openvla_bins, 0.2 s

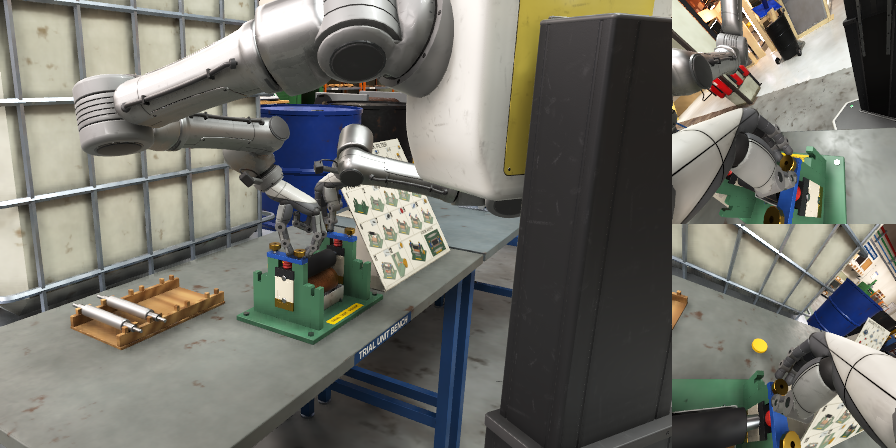R -22 0 1379, -2 96 27, -42 -25 87, 22, tips 15 31 133, 26 69 135, 7 69 135, -11 45 61. L -76 52 1183, -3 96 26, -100 0 -9, 22, tips 15 -31 134, 26 -69 135, 6 -69 135, -11 -45 61. Base. Camera 539, 2 -97 -26

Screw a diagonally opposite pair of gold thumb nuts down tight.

128 128 128 128 128 128 61 128 128 128 128 129 127 128 128 128 128 128 128 128 128 128 128 128 128 63 128 128 128 128 128 128 128 128 128 128 128 128 128 128 128
